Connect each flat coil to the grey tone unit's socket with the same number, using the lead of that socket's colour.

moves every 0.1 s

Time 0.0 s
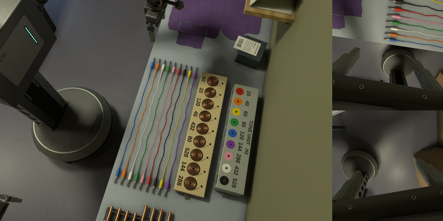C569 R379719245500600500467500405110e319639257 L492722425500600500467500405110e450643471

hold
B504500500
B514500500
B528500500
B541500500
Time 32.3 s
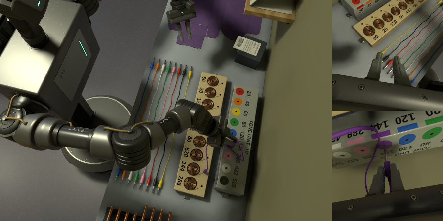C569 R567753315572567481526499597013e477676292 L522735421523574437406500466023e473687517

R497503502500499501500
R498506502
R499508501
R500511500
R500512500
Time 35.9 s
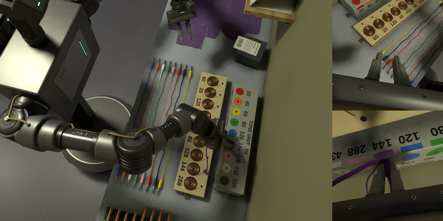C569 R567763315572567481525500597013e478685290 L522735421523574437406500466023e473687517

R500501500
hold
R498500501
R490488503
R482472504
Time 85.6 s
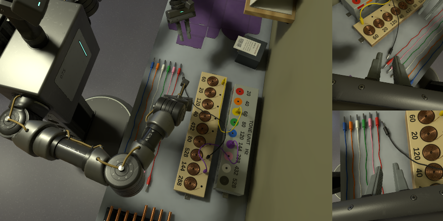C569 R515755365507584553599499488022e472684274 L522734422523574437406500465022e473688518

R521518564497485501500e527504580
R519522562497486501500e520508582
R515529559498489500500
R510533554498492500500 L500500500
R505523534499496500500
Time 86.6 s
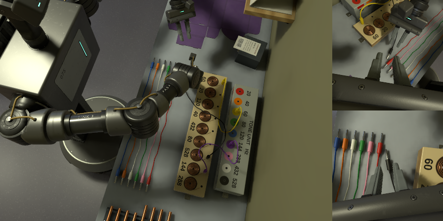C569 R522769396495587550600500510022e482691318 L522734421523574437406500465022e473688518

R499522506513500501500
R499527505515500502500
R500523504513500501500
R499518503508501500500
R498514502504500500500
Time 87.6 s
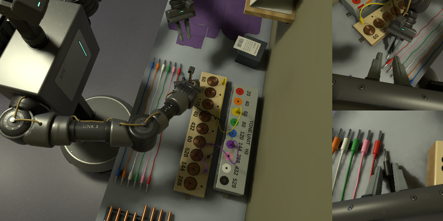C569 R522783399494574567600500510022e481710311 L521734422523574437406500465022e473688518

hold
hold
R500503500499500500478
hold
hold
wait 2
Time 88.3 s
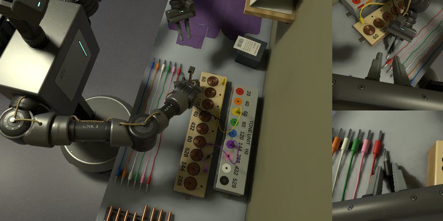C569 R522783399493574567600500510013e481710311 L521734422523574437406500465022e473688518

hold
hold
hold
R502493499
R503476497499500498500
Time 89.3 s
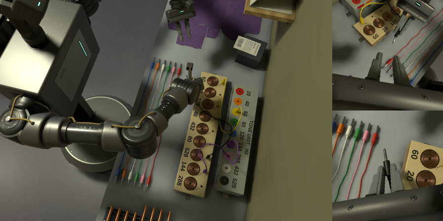C569 R527764383507584554596479521013e481689302 L522735422523574437406500465022e473688518

R515479450485490480500e491459479
R516478450484490479500
R515480449484489479500
R516480448484489480500
R516480448484488481500
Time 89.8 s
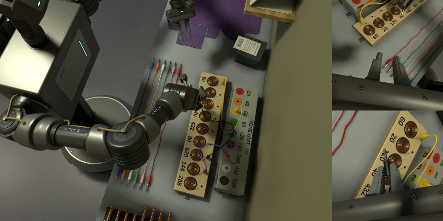C569 R534754358530589534578457546013e475671291 L522734422523574437406500465022e473688518

R517479447484488481500
R517479446483488482500e484472482
R516480445483488483500e483475481
R516480444483487483500
R517481444482486484500e484492472
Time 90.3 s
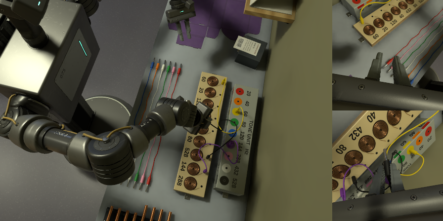C569 R542744333549585519553454571013e467658281 L522735422523574437406500465022e473688518

R518481442481486485500e485501467
R517483440481486486500e484503466
R517483440481485486500e483505466
R517484440480485488500e483507467
R517486440479485489500e483513466
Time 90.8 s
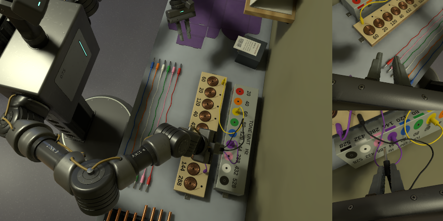C569 R551735300567574505519476595013e459660264 L522734422523574437406500465022e473688518

R517495441480486490500e485516470
R516508444481486491500e488523472
R513524455484489493500e493531476
R507540473491494496500e500535484
R503543489496498498500e503530492
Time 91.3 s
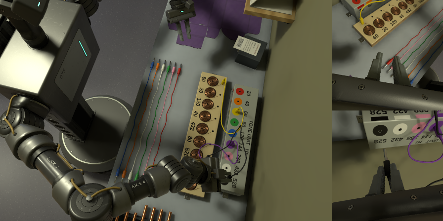C569 R557745279574567500501499600013e454672252 L522734422523574437406500465022e473688518

R501534497e505521498
R500519501
hold
hold
hold
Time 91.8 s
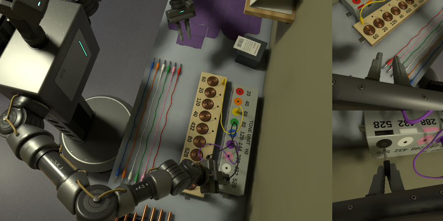C569 R557752279574567500500500600013e456678251 L522734422523574437406500465022e473688518

R500500500
hold
hold
hold
hold
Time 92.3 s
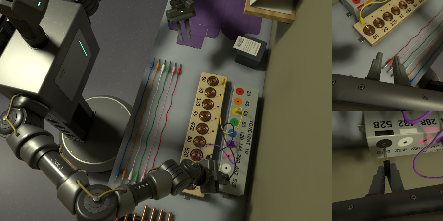C569 R557752279574567500500500600013e456678251 L522734422523574437406500465022e473688518

hold
hold
hold
hold
hold
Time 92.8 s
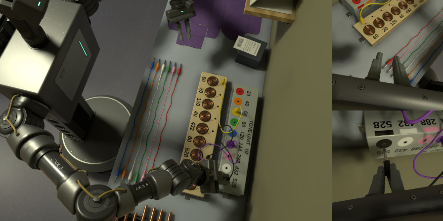C569 R557752279574567500500500600013e456678251 L522734422523574437406500465022e473688518

hold
R500500500500499500500
R500502501
R500504502500499500500
R500507502
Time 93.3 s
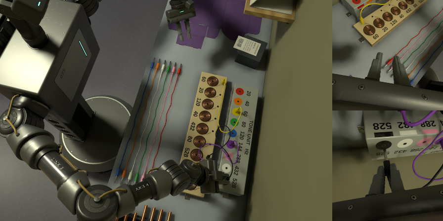C569 R557753279574567501499500600013e456679251 L522734422523574437406500465022e473688518

R500508500
R500511500
R500513500e500511498
Re501511498
R500504500
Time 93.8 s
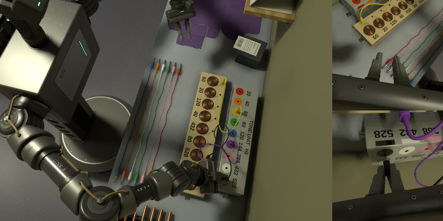C569 R557758279575567500499500600013e457683251 L522734422523574437406500465022e473688518

hold
hold
hold
R500509500
R500516500
R500515500
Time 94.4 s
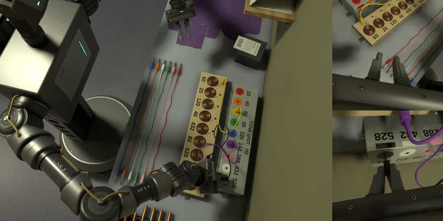C569 R557759279575566500499500600013e457685251 L521734422523574437406500465022e473688518

R500509500
hold
hold
R500515500
R501521500
R500521500500499503500
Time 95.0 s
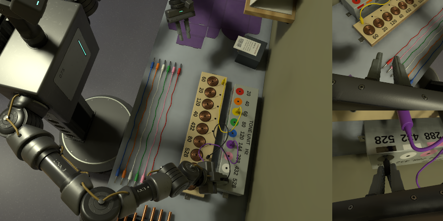C569 R557762279576565500500500600013e457687251 L521734422524574437406500465022e473688518

hold
R500512500
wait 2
R500514500
R500516500
hold
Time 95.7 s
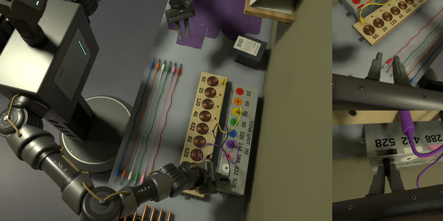C569 R557762279576565500499500600013e457687251 L521734422524574437406500465022e473688518

R500515500
R500508500
R500500500500500502500
R500499500
hold
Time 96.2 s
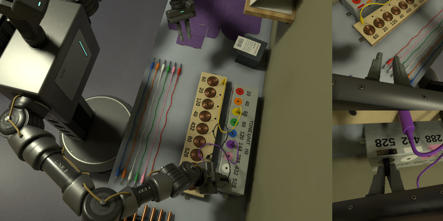C569 R558762279575566501499500600013e457687250 L522735422523574437406500465022e473688518

hold
hold
hold
R499499500500500500510
R499500500
hold
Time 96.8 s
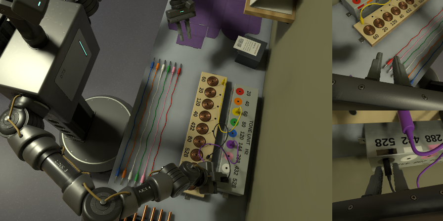C569 R557762279575566500499500600023e457686251 L522734422523574437406500465022e473688518

R498500500
R490488500
R482473500e486477490
R478456499e481468488
R477448499502501501500e478463489
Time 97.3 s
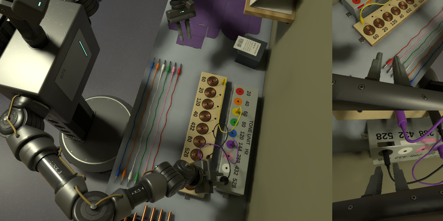C569 R552753279575566500499500600023e452679247 L522735422523574437406500465022e473688518

R475447499507506503500
R472452499513512506500
R472465499517517507500
R473478499519520508500
R474488499520521508500
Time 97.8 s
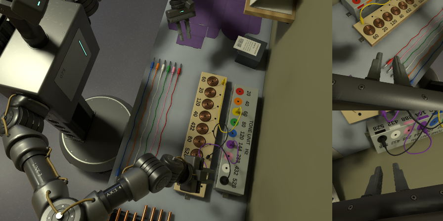C569 R540733279570571501517483597023e442666243 L522734422523574437406500465022e473688518

R475491499521521509500
R476493499521520509500
R476494499520521508500e487494494
R475495500520520508500e486495493
R475496500520520508500
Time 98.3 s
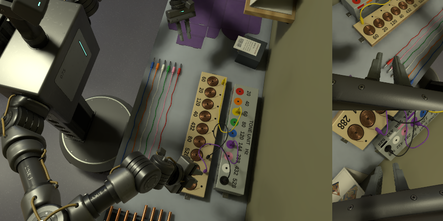C569 R526729278560580505556455570023e435663240 L522734422523574437406500465022e473688518

R476497500520520508500
R477498500520520508500
R476499500520520508500
R476500500520520508500
R476501500521520508500
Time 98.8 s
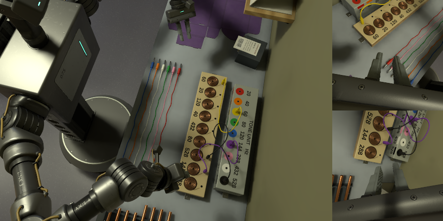C569 R514728278552584514580446528023e427665234 L522734422523574437406500465022e473688518

R477502501521520508500
R477503501520520508500
R477503501520520508500e478509488
R477504501520520508500
R478504501519519508500
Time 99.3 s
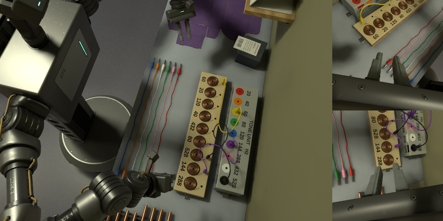C569 R502729279548584527588456480023e417671228 L522734422523574437406500465022e473688518

R486503500513512505500
R494501500
hold
hold
hold
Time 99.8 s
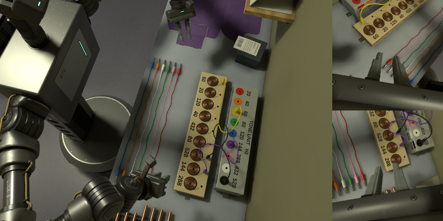C569 R499730279547582531587463466023e413673225 L522735422523574437406500465022e473688518

B500500505
B500500519
L500500501 B500500537
R501500503 B500500548
B500500549
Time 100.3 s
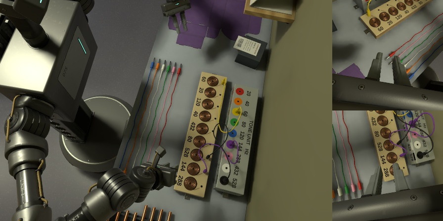C569 R506730287545582535589463472023e428673229 L518734431528574439409500458022e459688526

L499500501 B500500538
R500500498 B500500520
hold
R499500496 L501499497
hold
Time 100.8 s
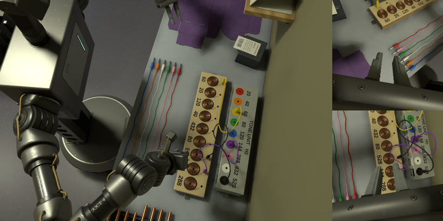C569 R514730299541582539591463481023e439673232 L513734444534574442413500450022e449688531

hold
R500500502
hold
hold
hold
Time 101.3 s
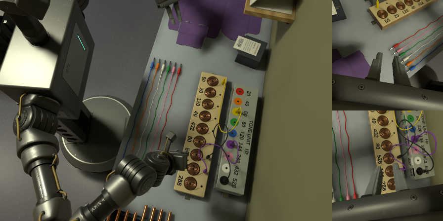C569 R514730299541582539591463481023e438673232 L513734444533574442413500450022e449688530

hold
R500507525501500502500
R500514549502501505500
R500519563502501507500
R501519563502501506500e545494534
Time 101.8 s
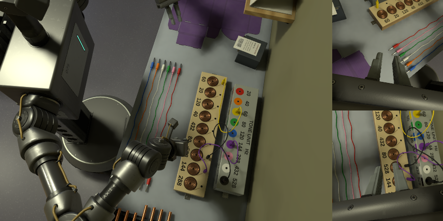C569 R514734314537584540593469479023e450672239 L513734444534574442413500450022e449688530

R500518563502500506500e545495538
R498518562502500506500e544498541
R498518562503501506500e542501544
R500518562503501506500
R501517562502501506500
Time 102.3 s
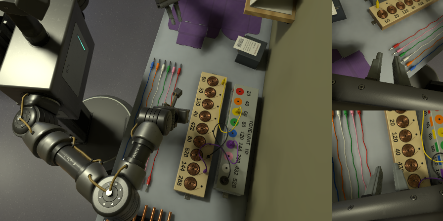C569 R514744346529586543595480477023e472671260 L513734444534574442413500450022e449688530

R499518562502500506500
R499518562502500506500
R500518561503501506500e527513555
R500518562503501506500e523512555
R500519562503501506500e519514554
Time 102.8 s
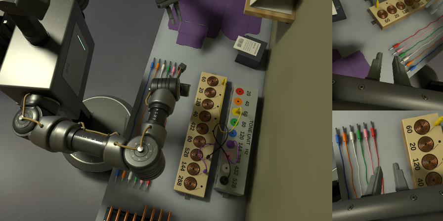C569 R514753377519587546597491476023e487677287 L513734444534574442413500450022e449688530

R500521560502501505500
R501524559502501505500
R504530556
R506532549501500502500
R504523530501500501500
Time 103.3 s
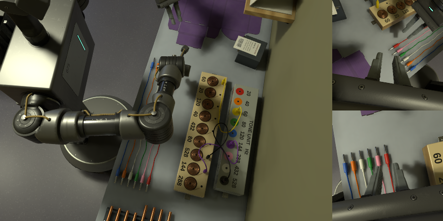C569 R516766406513587548597499475023e493689315 L513734444534574442413500450022e449688530

hold
hold
R500499498
hold
R501506502503500499500
